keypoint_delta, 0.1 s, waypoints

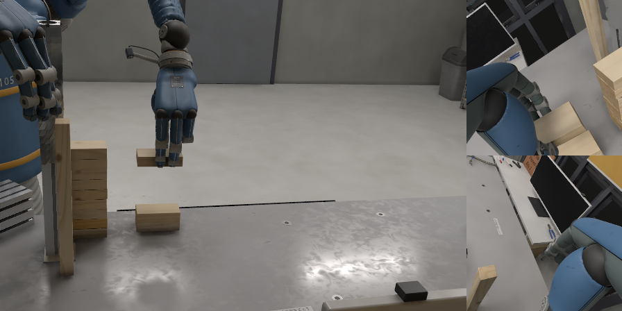R -389 350 1083, 0 100 0, 86 0 -51, 154, tips 26 -17 196, 37 167 198, 7 168 200, -22 168 194. L -131 586 1421, -2 100 0, -21 -1 98, 51, tips 26 -36 198, 42 -113 200, 11 -114 199, -19 -68 91. Camera 1555, 3 38 93, 100 -8 0

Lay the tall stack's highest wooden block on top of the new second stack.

R500500500500500500500500500 L498600500506500486502500514t502475495i499513498m499512497r500501501
